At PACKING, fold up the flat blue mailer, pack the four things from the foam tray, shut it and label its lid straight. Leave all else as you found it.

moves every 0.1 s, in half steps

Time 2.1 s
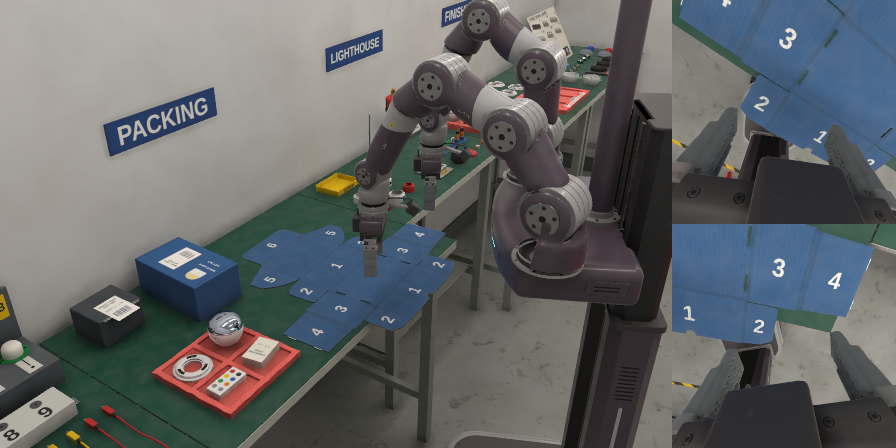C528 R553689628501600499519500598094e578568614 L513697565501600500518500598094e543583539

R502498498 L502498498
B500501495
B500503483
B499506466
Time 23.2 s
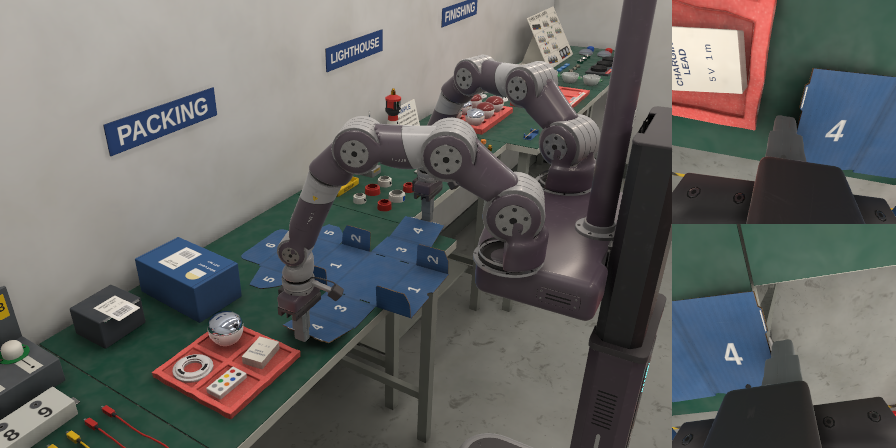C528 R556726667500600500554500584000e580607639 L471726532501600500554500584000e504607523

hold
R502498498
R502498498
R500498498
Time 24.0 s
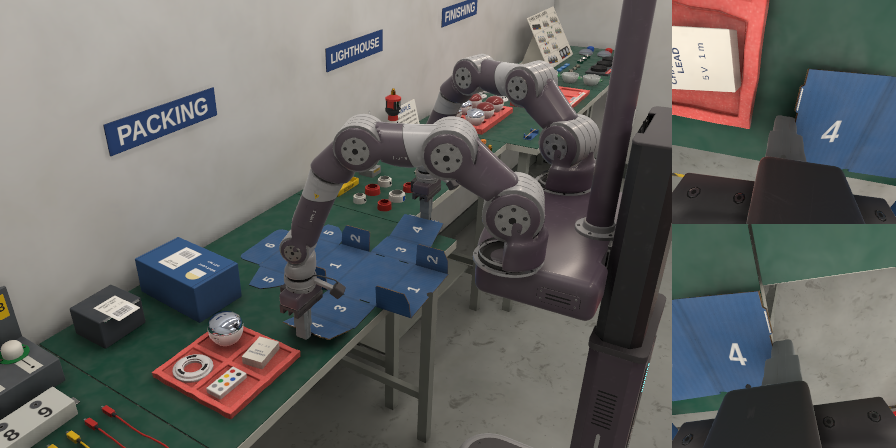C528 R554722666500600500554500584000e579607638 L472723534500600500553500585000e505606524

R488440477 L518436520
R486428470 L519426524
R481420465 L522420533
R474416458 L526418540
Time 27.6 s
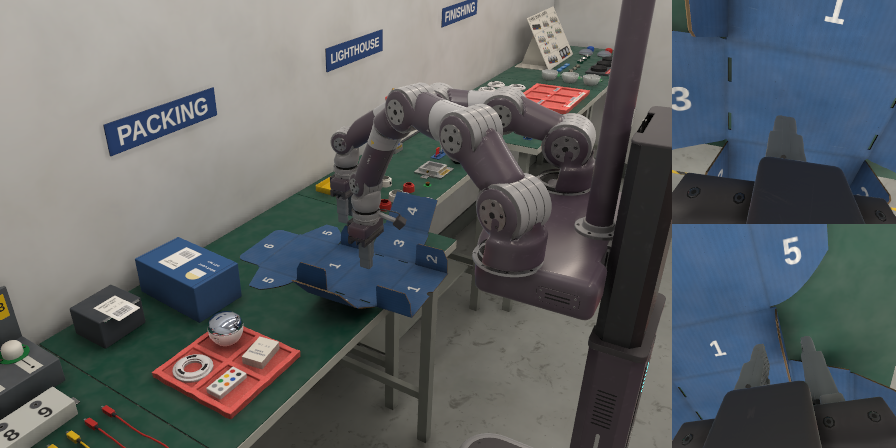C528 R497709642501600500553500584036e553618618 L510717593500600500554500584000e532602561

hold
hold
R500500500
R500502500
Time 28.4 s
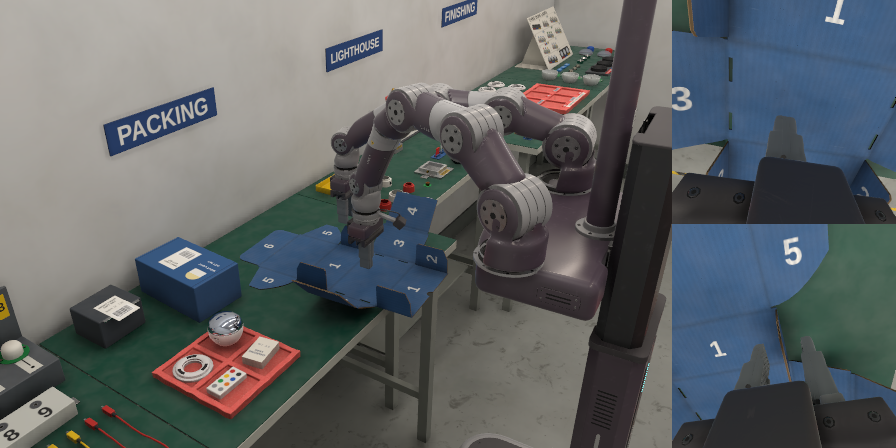C528 R497710642500600500553500584036e553619618 L509717593500600500554500584000e532602561

R494576489500498500500 L500562498502496500500
R496584489500496500500 L500558498
R497564493 L500534500
R501538496 L502516498
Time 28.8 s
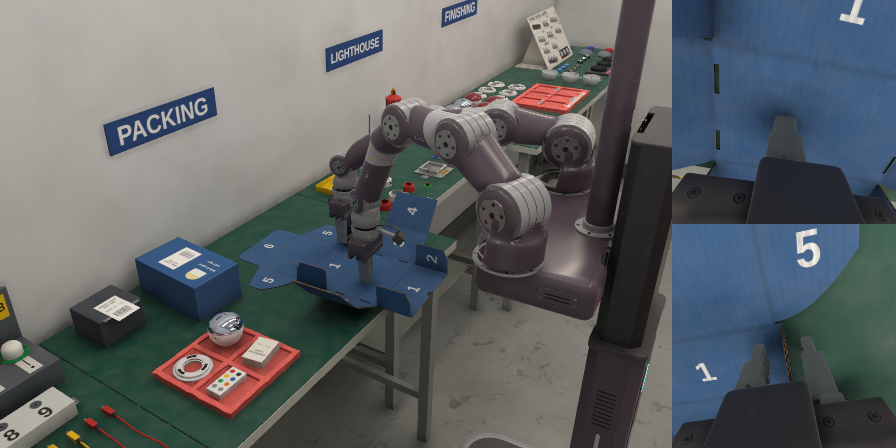C528 R496725641501600500552500585036e551632617 L509728593500600500552500585000e530610563

R503520496502500502471 L504510499
R502508498 L502508498
L500510498
L500510500
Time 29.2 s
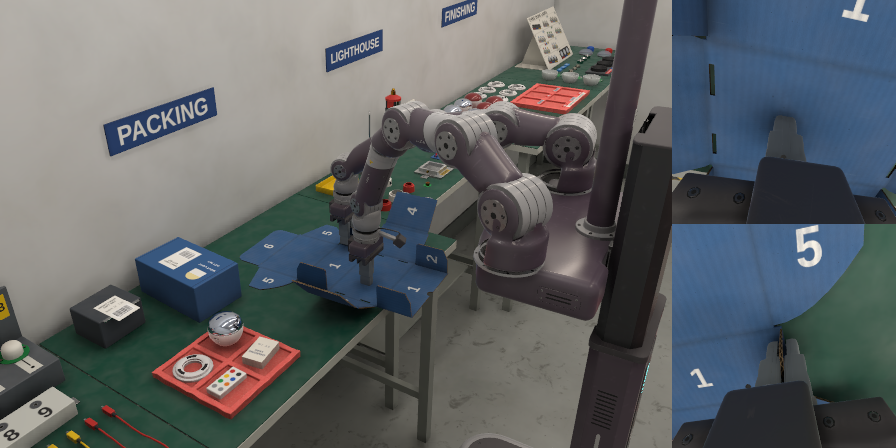C528 R496727641500600500552500585007e551635617 L509729593500600500552500585000e530612563

L500512500
hold
hold
R506492493
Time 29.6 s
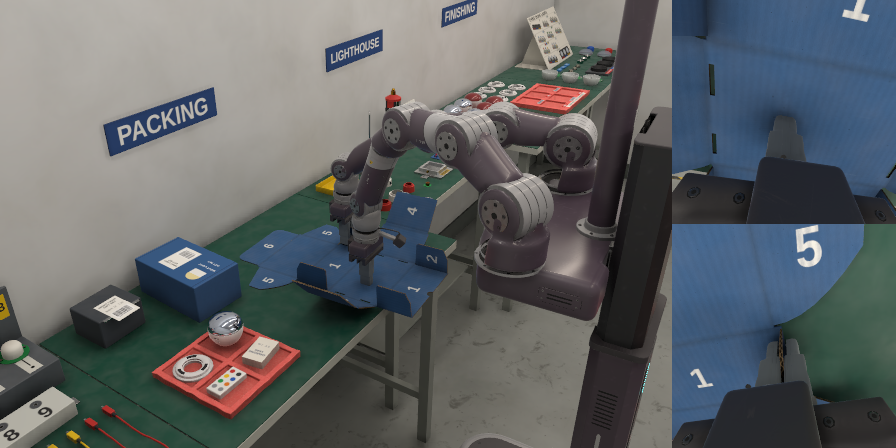C528 R496727641500600501552500585007e551635617 L509729593500600500552500585000e530613564

R512480490
R519470486
R526466481
R534464474
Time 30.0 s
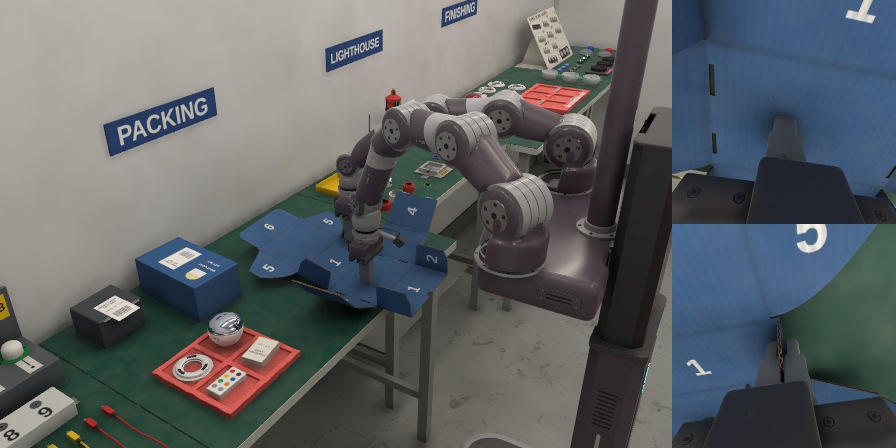C528 R500722638499600501552500585008e552625616 L509729593500600500552500585000e530613564

R541464470
R548470465
R550478463
R553488462
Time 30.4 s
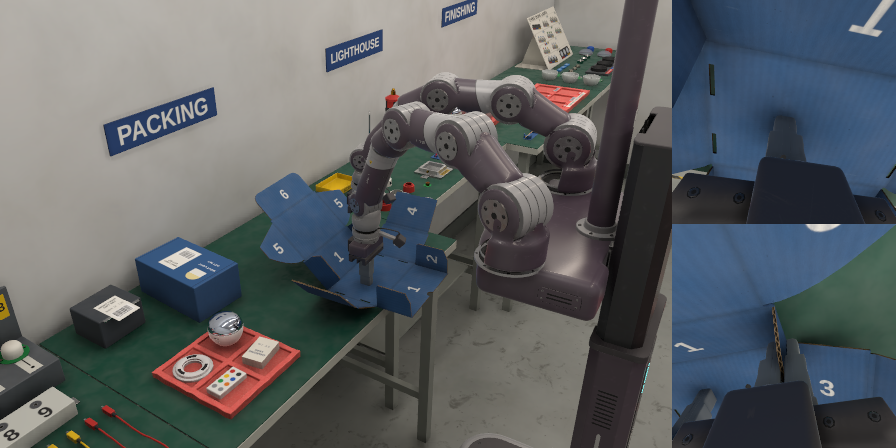C528 R509717633499600501553500585008e555612614 L509729593500600500552500585000e530613564

R553496460
R551508461
R548516465498498500500
R539520471503498507500
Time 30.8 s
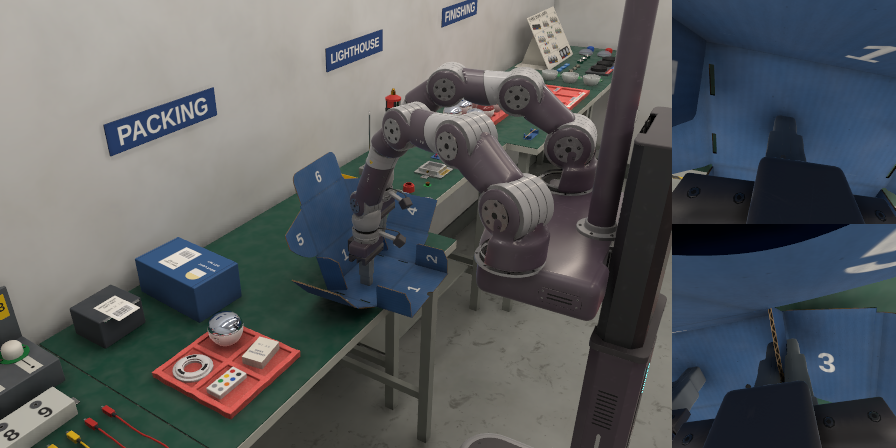C528 R519718627497600501553500585008e558605612 L509729593500600500552500585000e530613564

R527520477507498518500
R518518481510496522500
R513518486510496522500
R508516489505498513500
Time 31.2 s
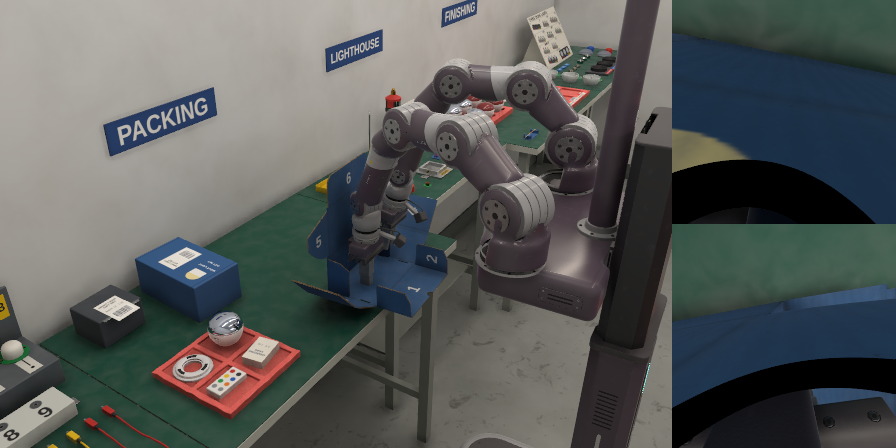C528 R522722624481598508552503585008e561603610 L509729593500600500552500585000e530613564

R503512495
R501512494 L500512498500500500500
hold
hold
hold
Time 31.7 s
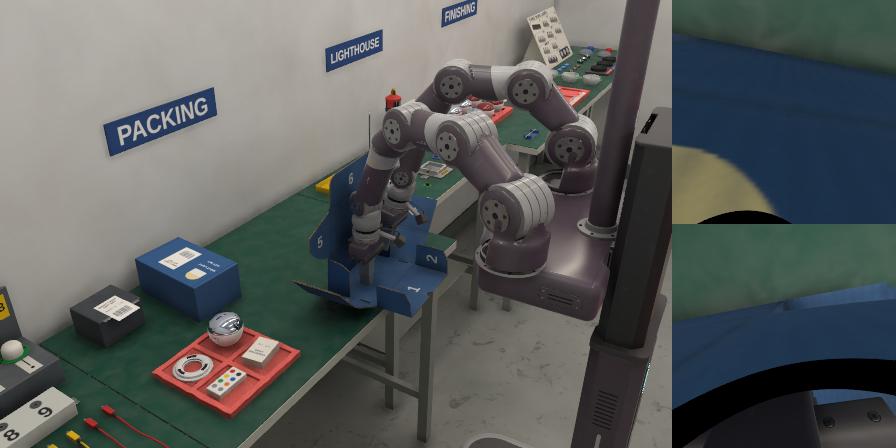C528 R522722624480598508553503585008e561603609 L509729593500600500552500585000e530613564

L500466498504500503500
Re484502507 L502422492505500505536e508466489
L509404475512500509500
L525412450520500514500
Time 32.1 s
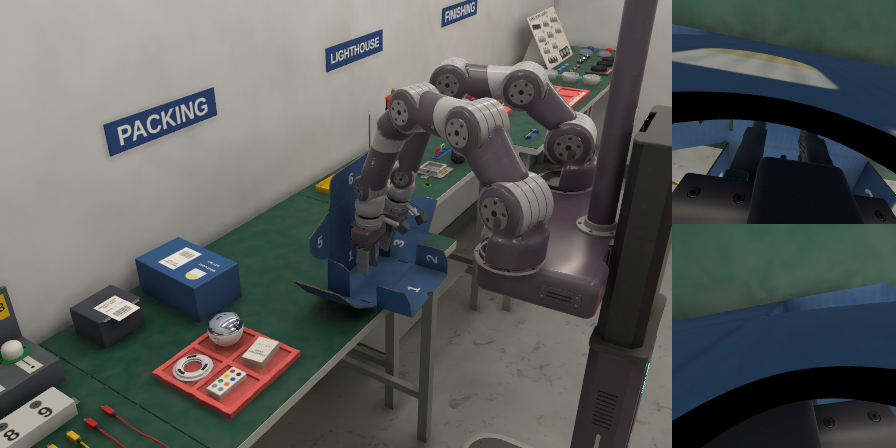C528 R522722624481598508553503585008e560602610 L511715590495600506552497585036e533601558

L538438426523500517500
R501508494 L546460416523500517500
R501510494 L549478410518500520500
L550488408511498525500
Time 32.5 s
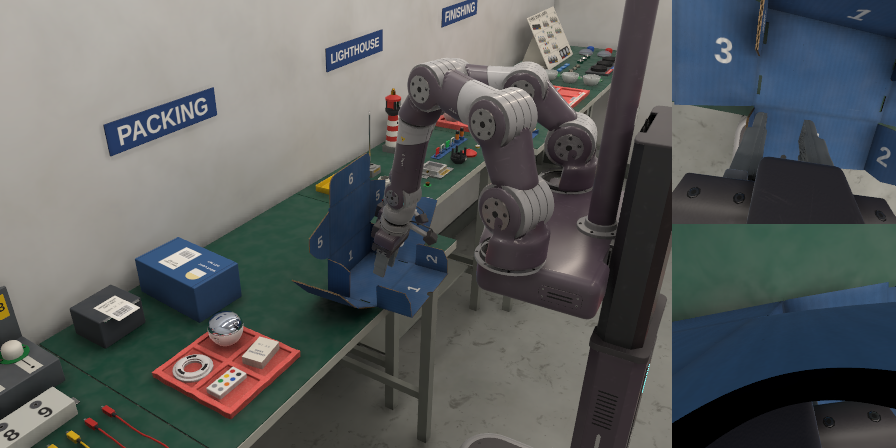C528 R522722624481598508553503585008e560602610 L519708575483596521553491584036e541586546

L553510411506496530500
L554534425504498529500
R501510494 L534556452500498518500
L512568480
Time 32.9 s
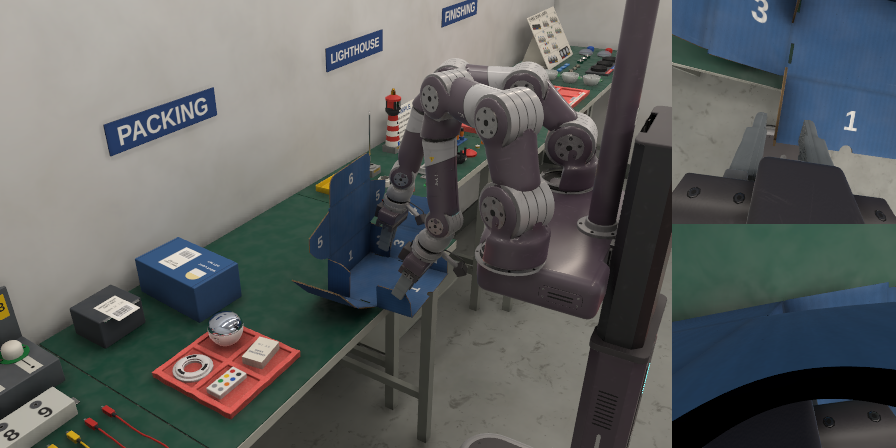C528 R522722624481598508553503585008e560603610 L528715559464591522552500585036e547592548

L503568496500500502500
L502556500
L502536502
R501512494 L502522502500500498500
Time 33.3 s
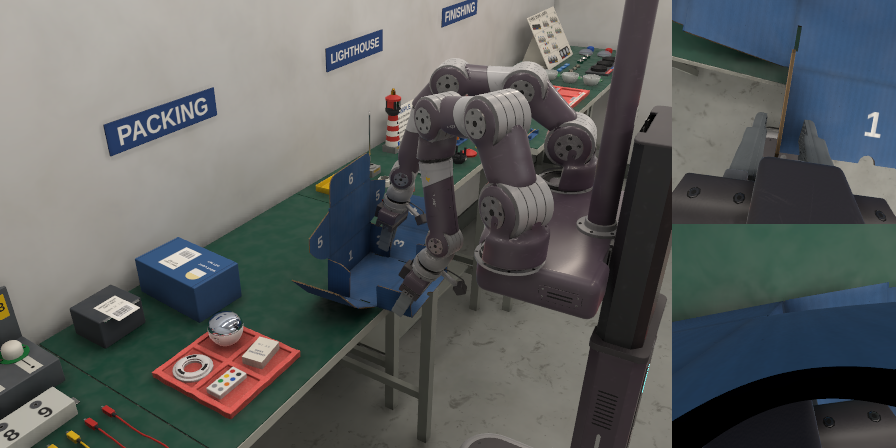C528 R522722624481598508553503585008e560602610 L528726559464591522552500585036e545605553

L502510500
hold
hold
L500498500500500500471
hold
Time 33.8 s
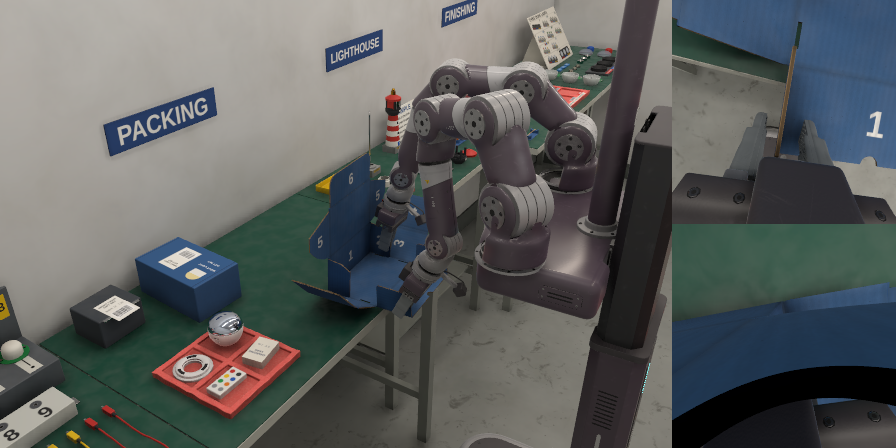C528 R522723624481598508553503585008e560603610 L528727559464591522552500585031e545606554

L500500500
R502510492
hold
hold
L494488507
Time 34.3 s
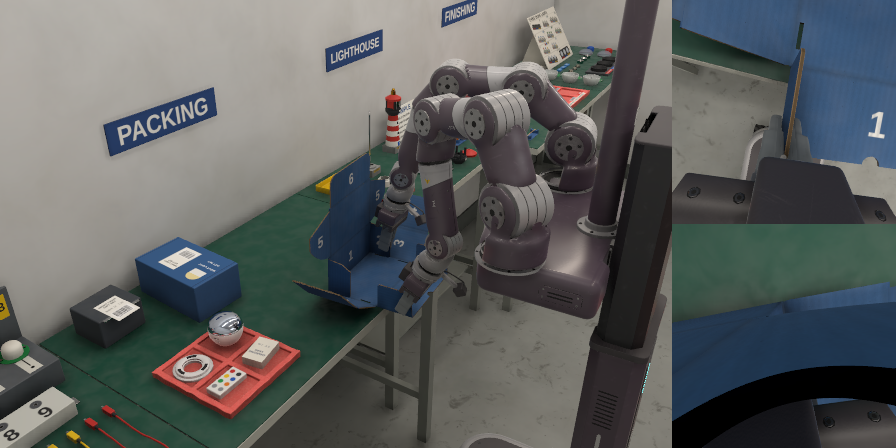C528 R522723625481598508553503585008e560603610 L528727559464591522552500585007e545606554

L487476512
R502512492 L476466518
L467464522
L459464528
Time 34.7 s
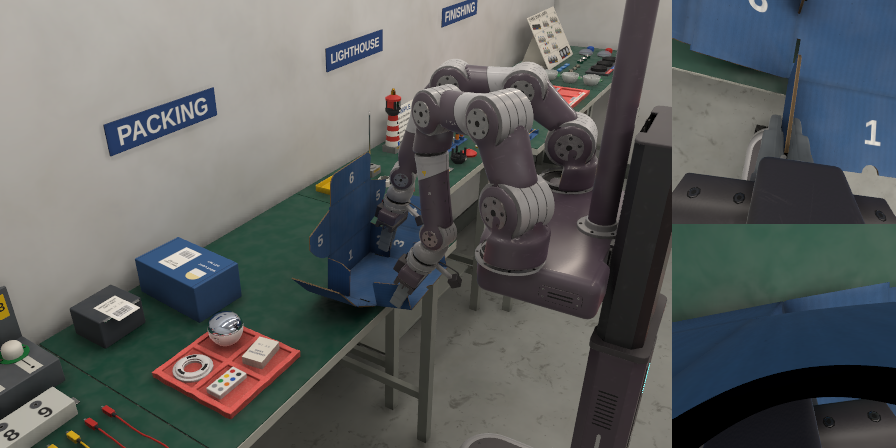C528 R522723625481598508553503585008e560603610 L525722560465591521552501586007e543600551

L454468533
R502512492 L452472537
L449478539504500503500
L447486538
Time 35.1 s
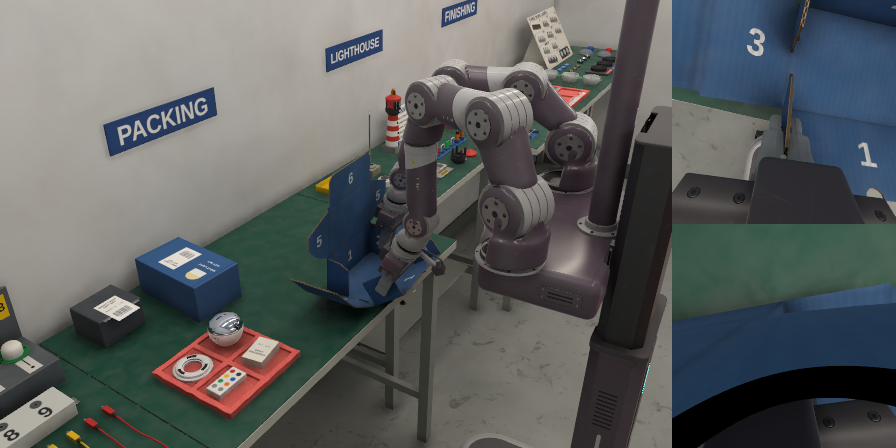C528 R522723624481598508553503585008e560603610 L516717566465591521552501585007e540595549

L451494539502500498500
R503512495 L463502531499500485500
L475506523495500474500
L481508514490500469500
